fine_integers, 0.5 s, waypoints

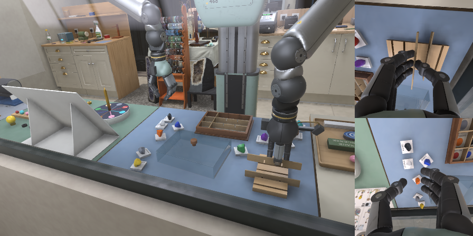R 371 -216 962, 1 -1 -100, 0 100 -1, 30, tips 0 -24 145, 23 23 147, 0 23 147, -23 23 147. L 559 253 869, -11 -1 -99, 99 -1 -11, 0, tips 0 9 144, 23 -6 147, 0 -6 146, -23 -6 147. Base. Camera 1168 245 1310, -80 -40 -45, -41 91 -9
37120,-21568,96246,-9,31336,-83,2998,0,-2445,14472,2303,2323,14653,0,2323,14653,-2303,2323,14653,55893,25311,86867,-21787,-21611,1241,0,0,939,14380,2303,-581,14701,0,-628,14605,-2303,-617,14663,0,0,0

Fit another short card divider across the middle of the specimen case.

37086,-21569,96249,-8,31334,-84,3038,0,-2434,14478,2303,2333,14647,0,2333,14647,-2303,2333,14647,51574,21479,88844,-24436,-18392,1099,0,0,-406,13750,2303,370,14314,0,88,14302,-2303,221,14314,-11,3,2
